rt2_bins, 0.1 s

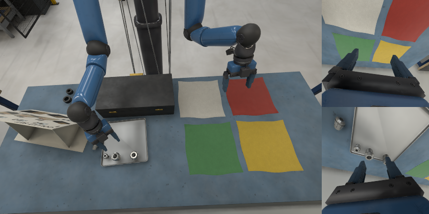R 626 -214 124, 28 19 -94, -57 82 0, 57. L 445 382 228, 32 11 -94, -2 99 11, 94. Base. Camera 806 29 788, -46 0 -89, 8 100 -4

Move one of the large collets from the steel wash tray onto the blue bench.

0 138 128 118 128 129 133 100 128 128 128 128 128 128 0 128 128 128
